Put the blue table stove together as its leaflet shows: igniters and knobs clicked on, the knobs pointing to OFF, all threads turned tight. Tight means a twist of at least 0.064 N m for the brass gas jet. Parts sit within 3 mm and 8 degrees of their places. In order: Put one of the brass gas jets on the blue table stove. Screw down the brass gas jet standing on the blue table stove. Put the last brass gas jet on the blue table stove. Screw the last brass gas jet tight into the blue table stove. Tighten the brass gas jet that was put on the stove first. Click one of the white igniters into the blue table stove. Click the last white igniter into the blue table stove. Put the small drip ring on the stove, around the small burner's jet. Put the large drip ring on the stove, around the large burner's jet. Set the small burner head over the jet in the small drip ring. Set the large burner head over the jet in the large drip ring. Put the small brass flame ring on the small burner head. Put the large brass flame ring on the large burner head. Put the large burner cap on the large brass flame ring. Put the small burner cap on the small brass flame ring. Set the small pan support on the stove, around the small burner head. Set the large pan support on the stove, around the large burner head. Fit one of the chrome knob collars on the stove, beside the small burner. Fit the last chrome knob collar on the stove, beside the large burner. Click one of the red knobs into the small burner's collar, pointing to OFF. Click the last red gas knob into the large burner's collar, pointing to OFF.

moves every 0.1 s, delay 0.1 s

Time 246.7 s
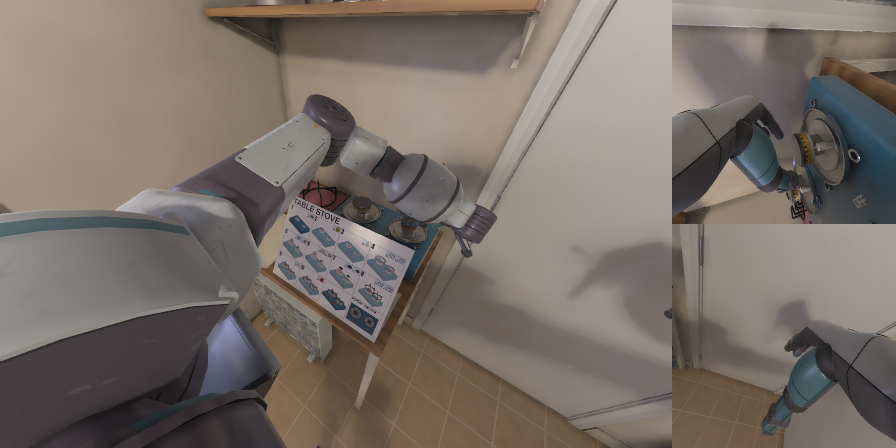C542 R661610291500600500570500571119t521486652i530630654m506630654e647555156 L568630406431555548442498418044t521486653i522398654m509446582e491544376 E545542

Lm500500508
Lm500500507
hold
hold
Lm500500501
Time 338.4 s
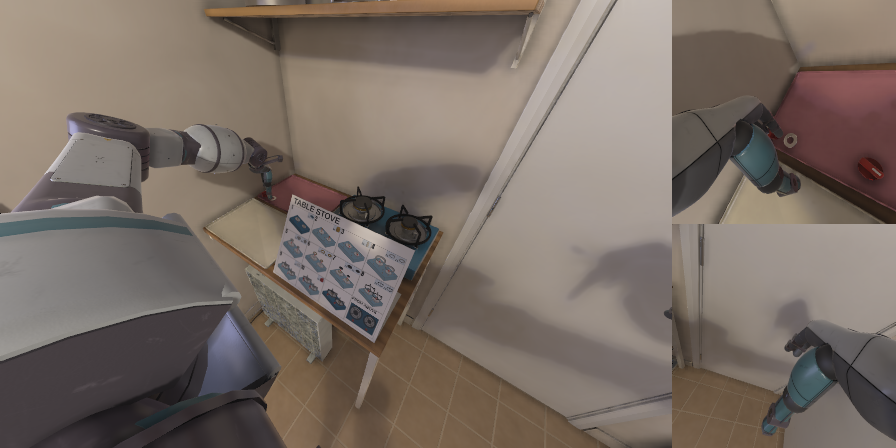C542 R661610291500600500570500571119t521486652i530630654m506630654e647555156 L418651475504599486526486404052t521491653i521393654m509446593e386548358 E545542

hold
L500512501
L501523501
L501529501
L501526501
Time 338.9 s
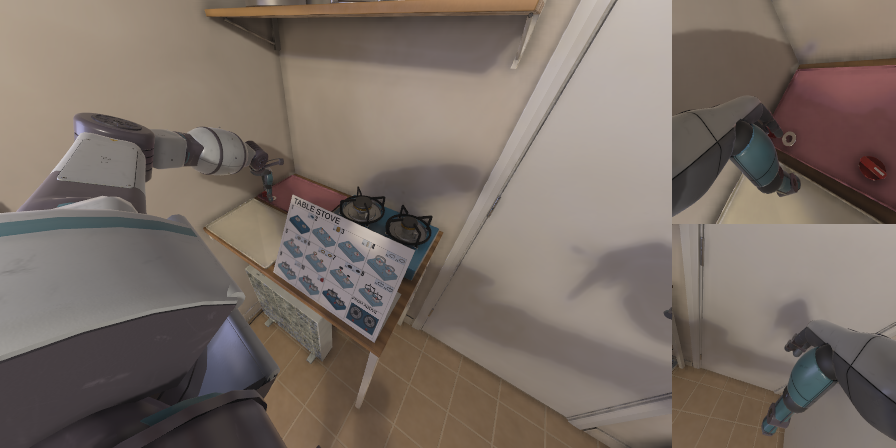C542 R661610291500600500570500571119t521486652i530630654m506630654e647555156 L419657475503599486526486404052t521491653i521393654m509446593e389549360 E545542

L500520501
L500513500
L501506502500500500500
L504502505
L506500508
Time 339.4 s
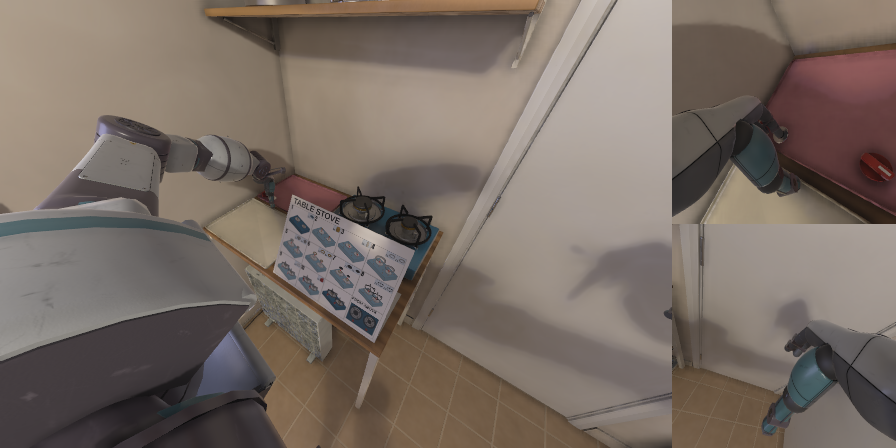C542 R661610291500600500570500571119t521486652i530630654m506630654e647555156 L419664475503599486526486404052t521491653i521393654m509446593e392551362 E545542

L507500510
L507500510
L508500510
L506500509
L506500508
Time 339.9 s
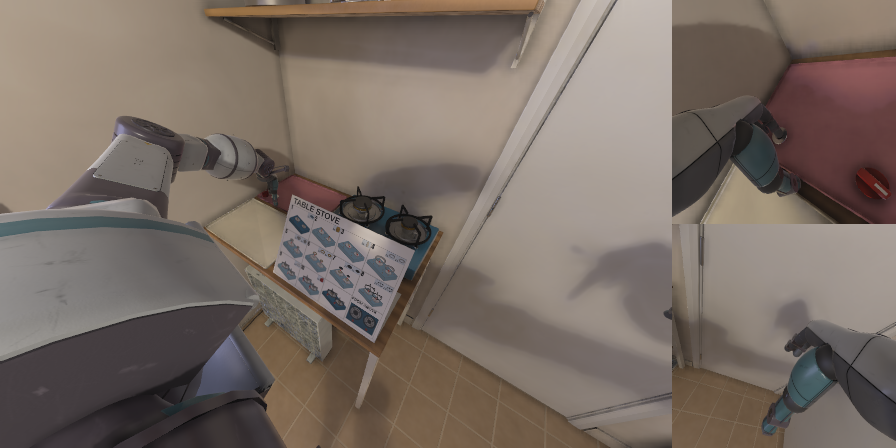C542 R661610291500600500570500571119t521486652i530630654m506630654e647555156 L422664480503599486526486404052t521491653i521393654m509446593e399553366 E545542

L503496504
L500491501t500498500i500503500
L498485499t500496498i500506495
L497483500t501492492i501509489
L495489508503500500500t502489484i502509485
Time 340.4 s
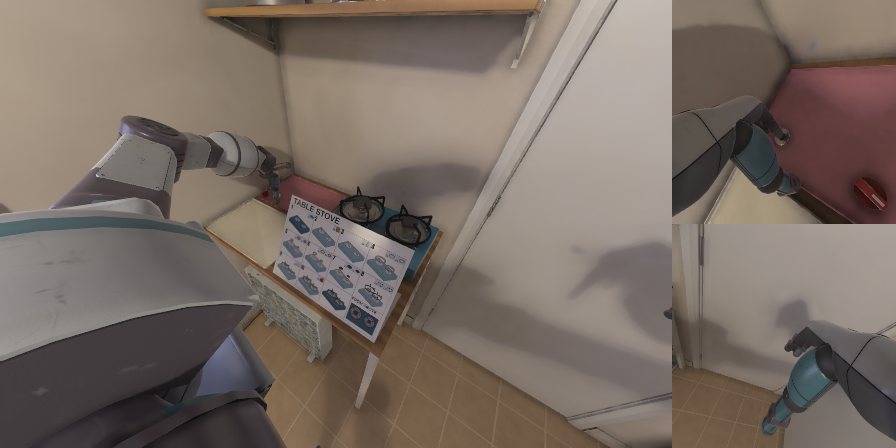C542 R661610291500600500570500571119t521486652i530630654m506630654e647555155 L423661482503599486526486404048t522489653i522397653m509446593e398552365 E545542

L493497515505500501500t502490483i501503492
L492505519507500502500t501496490i502503492e511502506
L493507519508500502500t500498495
L494507516507500502500i501502496
L494506511505500501500
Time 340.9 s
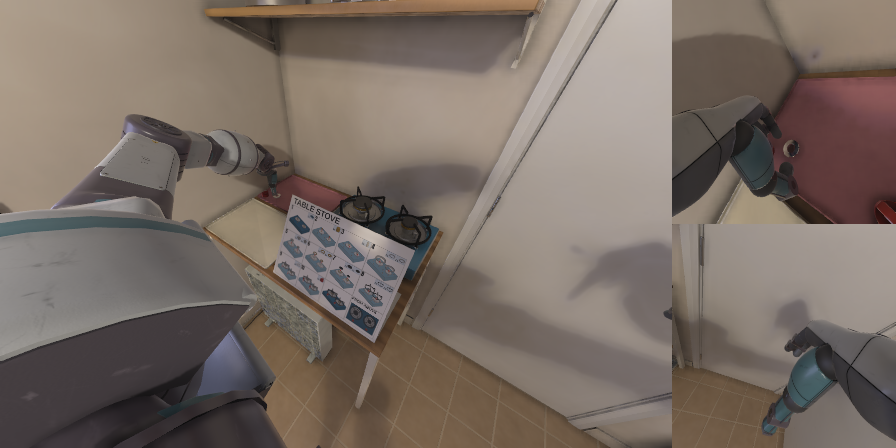C542 R661610291500600500570500571119t521486652i530630654m506630654e647555155 L419660490501600496526496404030t524476634i525407636m509446593e402553367 E545542

L497503507t501500500
hold
L500501500501500501500
hold
hold
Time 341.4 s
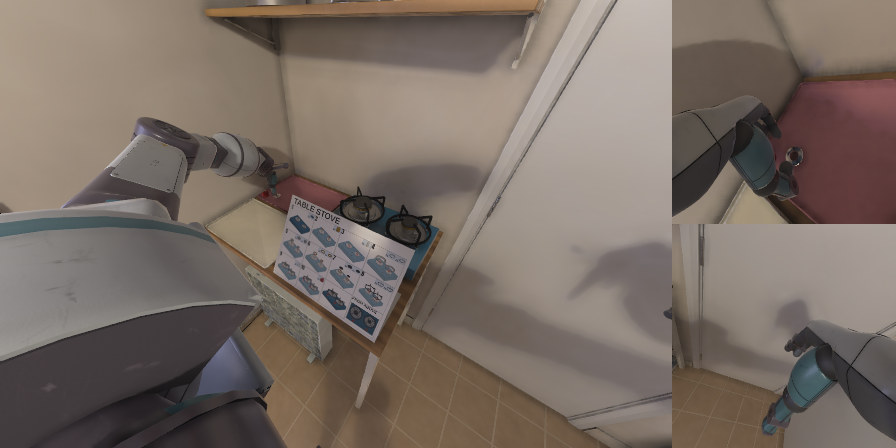C542 R661610291500600500570500571119t521486652i530630654m506630654e647555156 L418662492500600500526500403029t525476634i525407635m509446593e403554368 E545542

hold
hold
hold
L499501500
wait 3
L501508500
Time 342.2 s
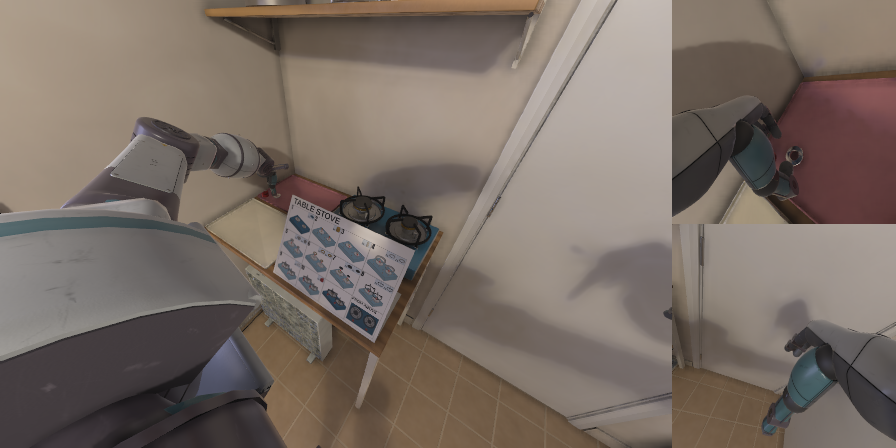C542 R661610291500600500570500571119t521486652i530630654m506630654e647555156 L418662492500600500526500403029t525476634i525407635m509446593e403554368 E545542

L501516500
L501520500
L501518501500500499500
L500513501
L500509500
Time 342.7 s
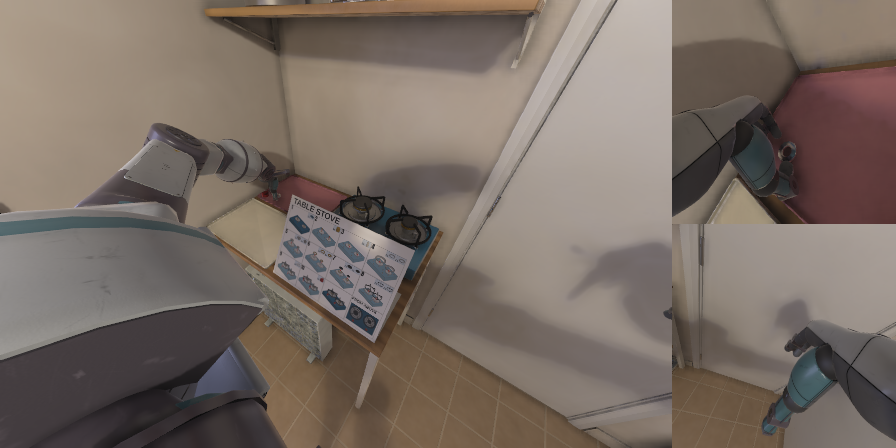C542 R661610291500600500570500571119t521486652i530630654m506630654e647555155 L418669492501600499526499403029t525476634i525407635m509446593e406557369 E545542

L500504500
hold
hold
L500500500
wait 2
L500501500
hold
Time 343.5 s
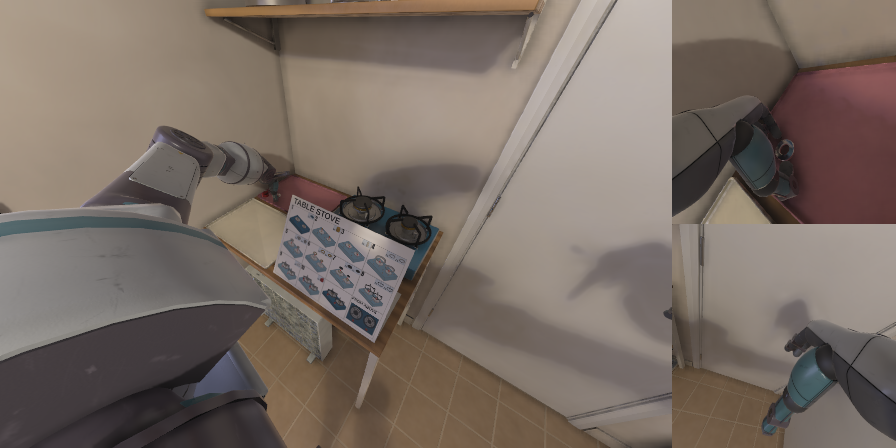C542 R661610291500600500570500571119t521486652i530630654m506630654e647555156 L418671493501600500526499403029t525476634i525407635m509446593e408559369 E545542

L500502500
hold
L500502500
hold
L500501500t499500500
Lt499497500i500503501
Lt499496500i500505501
Lt500496500
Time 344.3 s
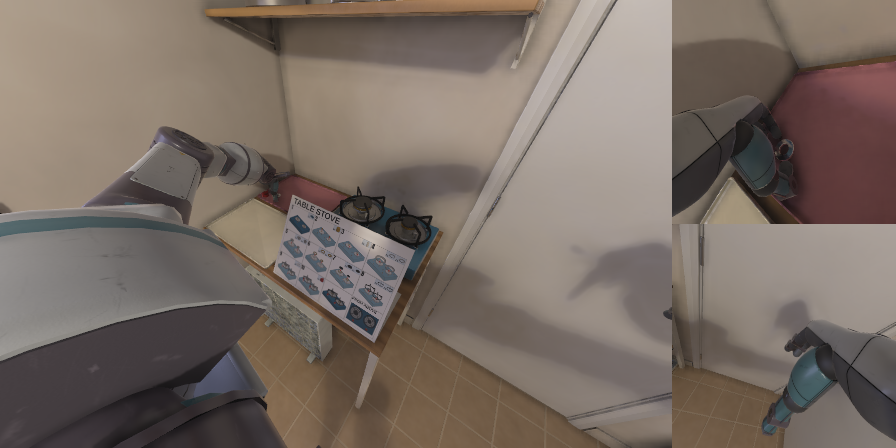C542 R661610292500600500570500571119t521486652i530630654m506630654e647555156 L418671493501600500526500403026t524474634i525410635m509446593e408559370 E545542

Lt500496499i500505500
Lt500497500i500505500
Lt500497500i500505500
Lt500497500i500505500
Lt500497500i500505501
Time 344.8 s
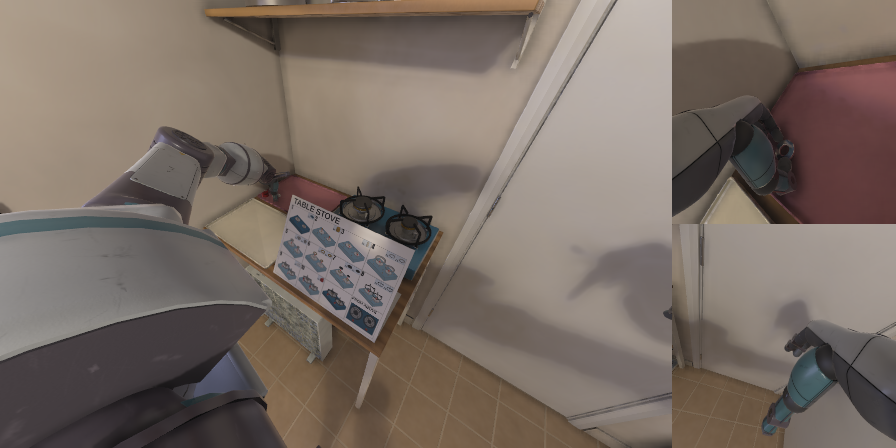C542 R661610292500600500570500571119t521486652i530630654m506630654e647555156 L418671493501600500526499403017t524469634i526417635m509446593e408559369 E545542

Lt500501500i500501500
Lt500499499i500502499m500500497
Lt501498498m500501496
Lt501496499i501503499m500500496
Lm500500496
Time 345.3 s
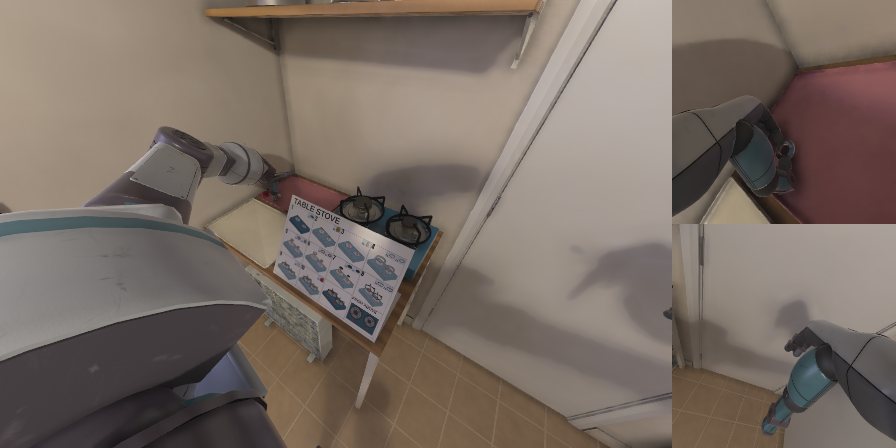C542 R661610291500600500570500571119t521486652i530630654m506630654e647555156 L418671493501600500526499403016t525469633i526418635m509446589e408559369 E545542

Lt500497499m500500496
Li500504499m500500496
L500500500m500500496
L500495499500499500500
L501489498500498500500m500499497
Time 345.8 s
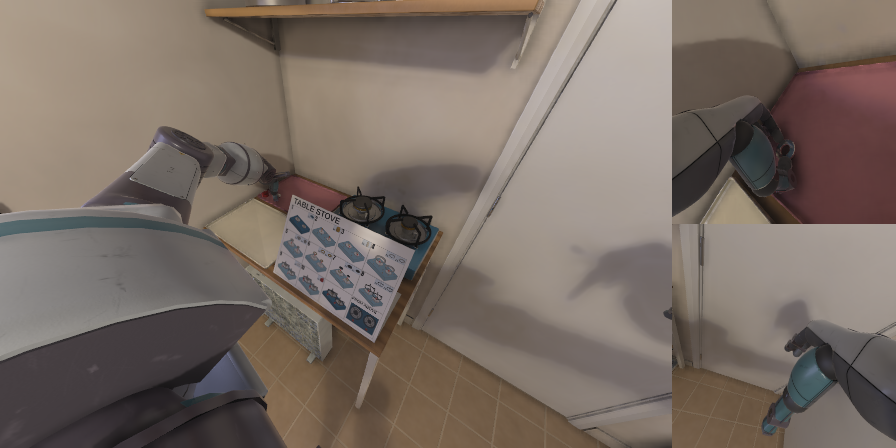C542 R661610291500600500570500571119t521486652i530630654m506630654e647555156 L418671492501600500526499403016t525468634i526418635m509446583e408559369 E545542

L505484493500497501500
L509483486499496501500
L513484478499495501500
L516485473499494500500
L520485468499493500500
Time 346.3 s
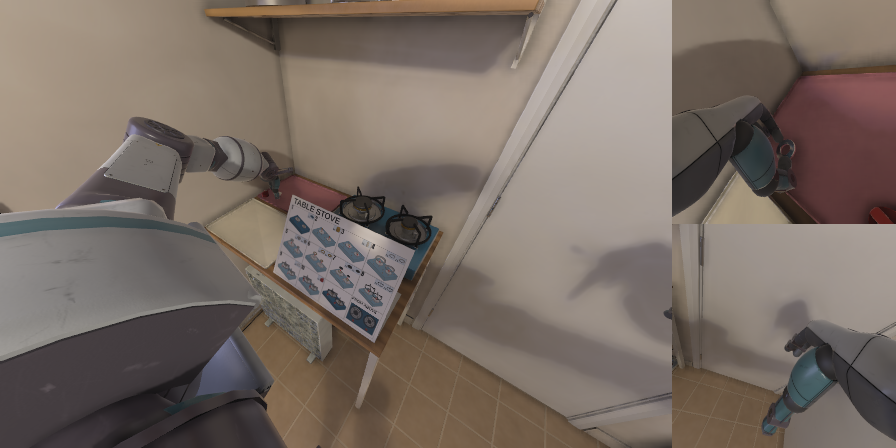C542 R661610291500600500570500571119t521486652i530630654m506630654e647555156 L423663484500600499534499406016t525468633i526418635m509445581e398552365 E545542

L522485464499491501500
L525485459498490501500
L527484456498489501500
L528484454498488501500
L528484454498487501500
